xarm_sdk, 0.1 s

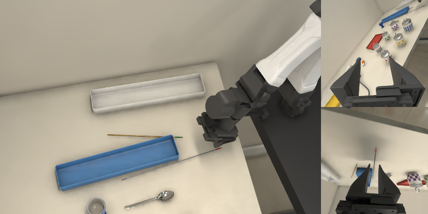R 304 -268 52, 51 2 -86, 1 100 3, 22. L 274 324 182, 72 -65 -24, -65 -53 -54, 75. Camera 638 286 1329, -15 -48 -86, -95 31 -1
right.set_servo_cartesian([304.4, -268.3, 52.1, 178.1, 30.8, 178.7])
right.set_gripper_position(254)
left.set_servo_cartesian([274.1, 323.5, 181.8, -114.2, -53.7, -111.8])
left.set_gripper_position(850)

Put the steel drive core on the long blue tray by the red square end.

right.set_servo_cartesian([293.1, -268.4, 41.0, 178.1, 29.5, 178.7])
left.set_servo_cartesian([274.1, 323.6, 181.8, -114.2, -53.7, -111.8])
